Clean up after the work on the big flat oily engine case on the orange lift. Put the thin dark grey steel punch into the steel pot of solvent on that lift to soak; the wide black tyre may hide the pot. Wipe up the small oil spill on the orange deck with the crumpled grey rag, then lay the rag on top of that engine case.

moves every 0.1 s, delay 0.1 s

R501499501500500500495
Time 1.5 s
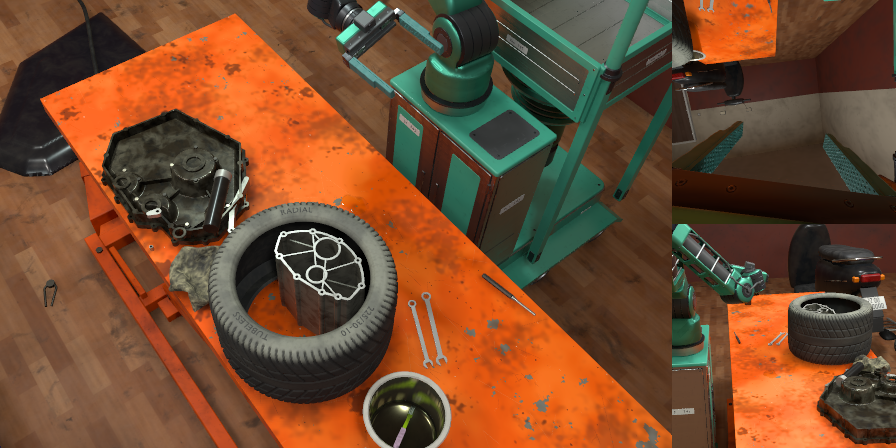C554 R546740519567507426573472563128e534678642

R504505495502499501500
R510514484506498502485
R518525470511497505500
R525534460516496507486
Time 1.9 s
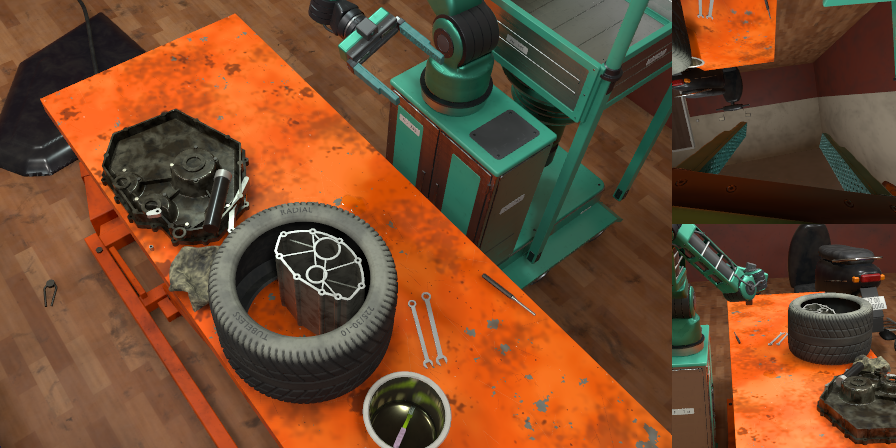C554 R547742516568510427572470563117e532677639

R532541455519495510500
R535542456520495512488e486478429
R538544458520494516500
R538544462519494519500e504479426
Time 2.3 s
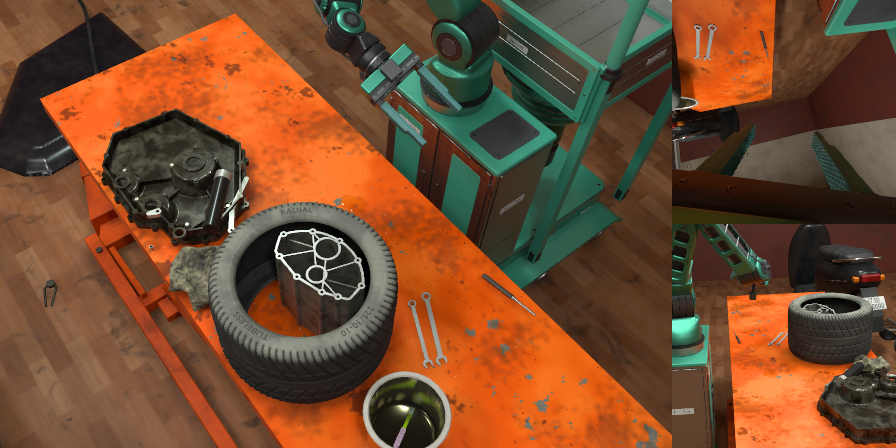C554 R561761496569539440572463559091e529665614

R536544468517494521489e498489438
R531543473514495521500e482503452
R525542476511495520491e467514455
R522541479508495518500e459521450
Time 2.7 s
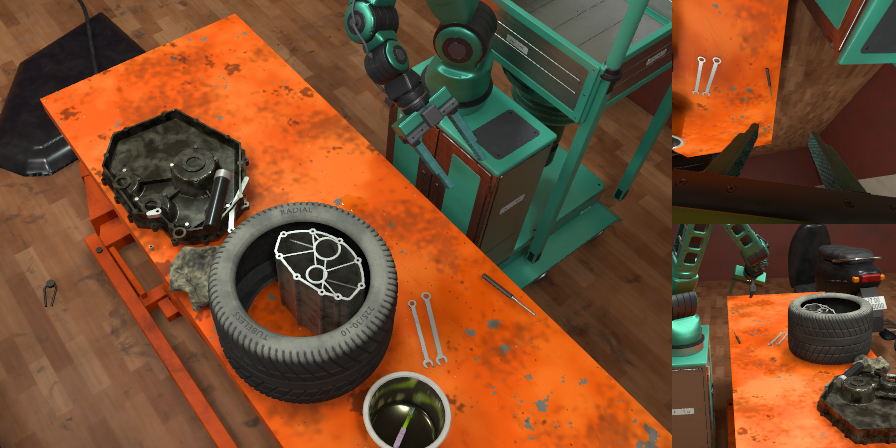C554 R574779483559569458576470558071e531658589

R519543480507495517500e456528442
R517542482505495517491e458532436
R517543481504495516500e461538428
R516543482503495515500e473538424
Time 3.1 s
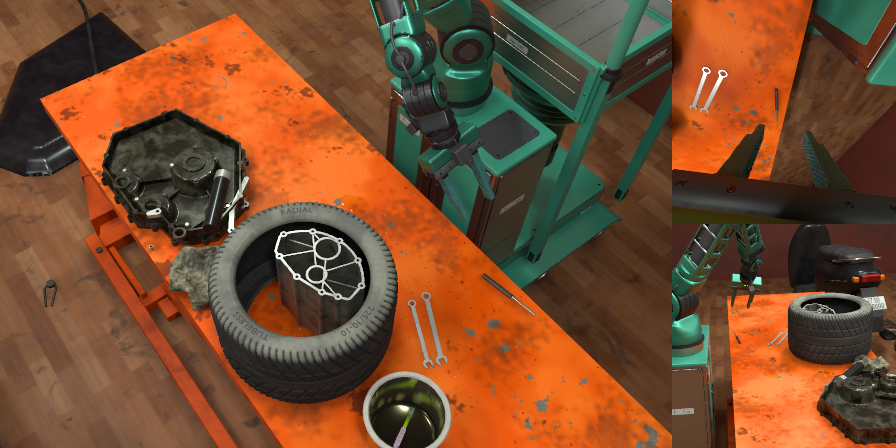C554 R582797475544584469576483562062e518666569

R515546482502495514494e485538419
R516547482501495513500e497537420
R516550480501495512500e505539419
R515549483501496510500e508541428
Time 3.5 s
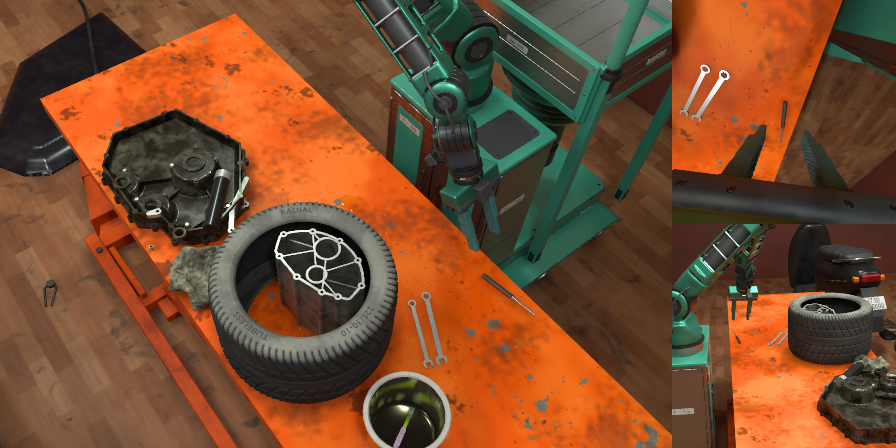C554 R587814468532591474574493567056e513679538

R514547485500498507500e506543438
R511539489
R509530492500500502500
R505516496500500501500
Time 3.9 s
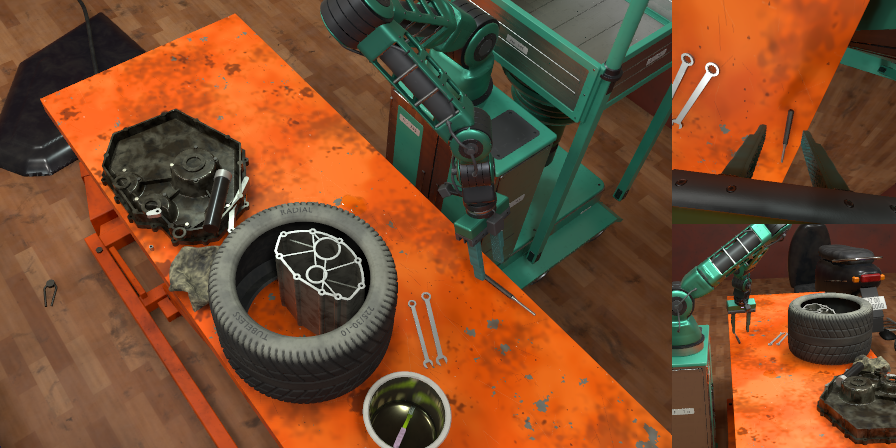C554 R592835461524594476572500570056e517693513

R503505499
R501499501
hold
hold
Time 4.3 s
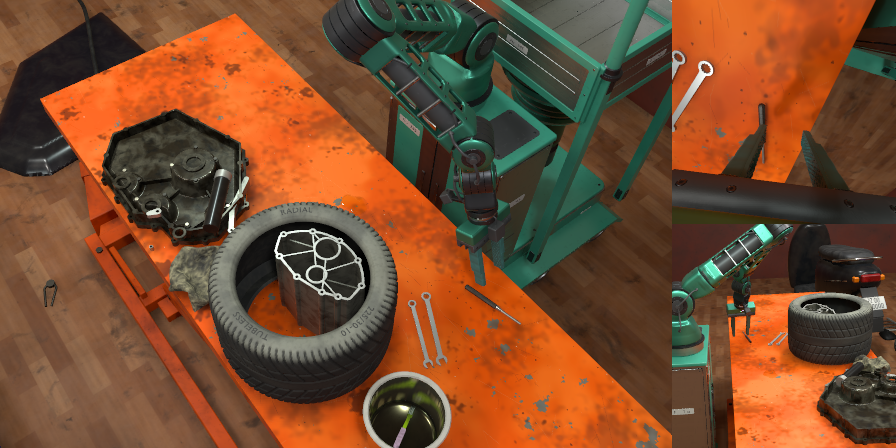C554 R593838460523594476572500570056e518697509

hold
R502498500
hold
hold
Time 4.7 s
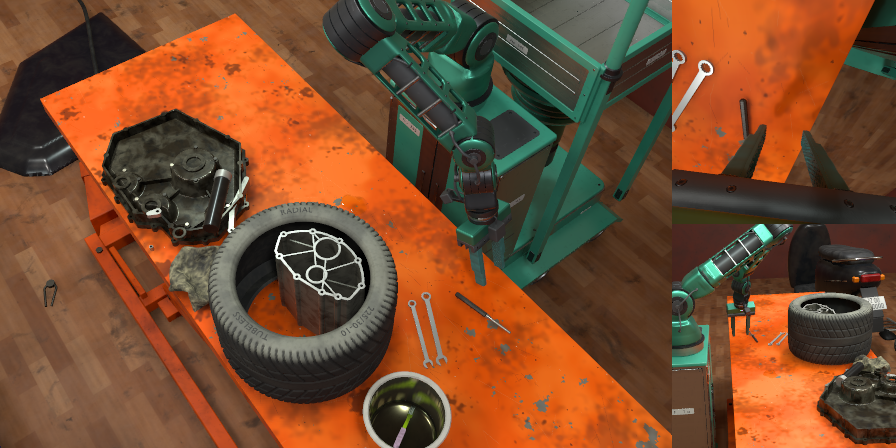C554 R593838460523594476572500570056e518697509

hold
R490499494500499500500
R479499486500497500500
R469501480499496499500e471516514
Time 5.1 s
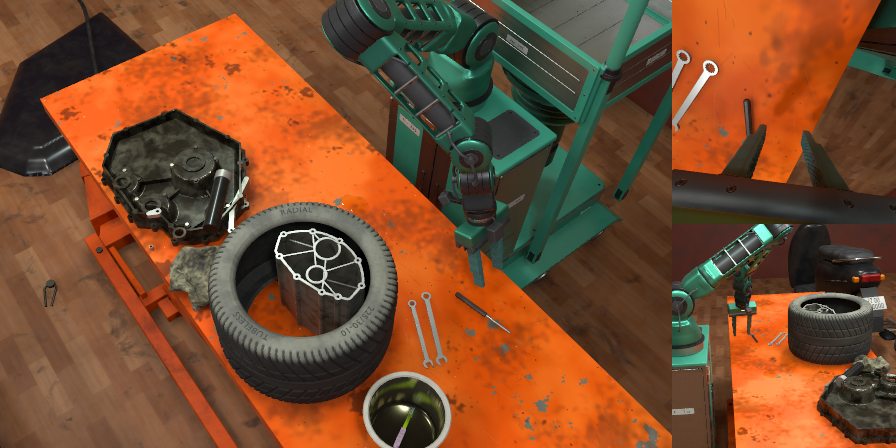C554 R591838458523594476571500570056e517697509

R467503477499496499500e471520512
R476510480499497499500e478524503
R488516484e486526492
R498519491e492527487
